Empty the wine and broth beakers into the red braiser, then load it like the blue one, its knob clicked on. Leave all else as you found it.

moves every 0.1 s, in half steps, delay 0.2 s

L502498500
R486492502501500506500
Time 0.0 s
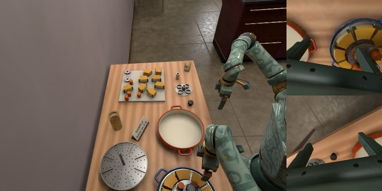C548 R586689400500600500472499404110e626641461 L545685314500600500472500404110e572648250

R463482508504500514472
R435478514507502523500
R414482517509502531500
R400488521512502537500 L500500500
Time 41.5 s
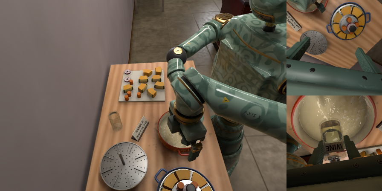C548 R532694365501592539400500501046e526626414 L517627311500600500530500405110e584582287

hold
hold
hold
R501506496484500500500
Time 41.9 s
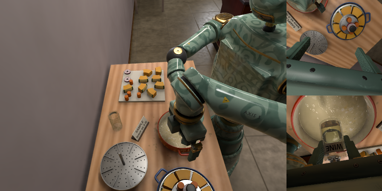C548 R532694365501592539400500501046e526626414 L517627311500600500530500405110e584582287

R501514494470498500500
R501524494462500500500
R501530494462500500500e473552565
R501534494462500500500
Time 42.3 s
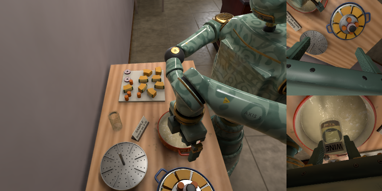C548 R532695364500596529400500500046e523628419 L517627311500600500530500405110e584582287

R501536494462500500500
R501532494464500501500
R501528496464498501500
R502520498464498499500
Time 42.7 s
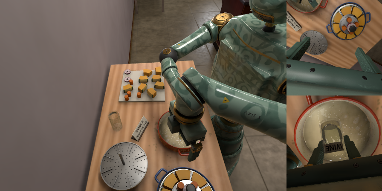C548 R532702363500600501400500501046e518639433 L517627311500600500530500405110e584582287

R502512500465500499500
R502506498468500501500
R502506498472500500500
R502506500472500500500
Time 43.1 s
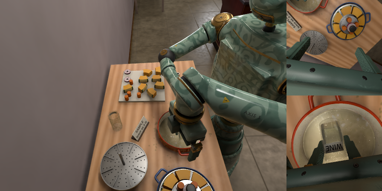C548 R532707362500597476400500500046e518649446 L517627311500600500530500405110e584582287

R502506502472500500500
R502504502472500500500
R500504502472500500500
R500502502472500500500
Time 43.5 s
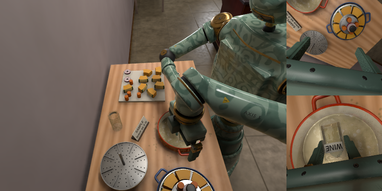C548 R532708362499590456400499500046e520656457 L517627311500600500530500405110e584582287

R502500502469500498500
R502498502467500499500
R502498502465500499500
R501494504464500501500
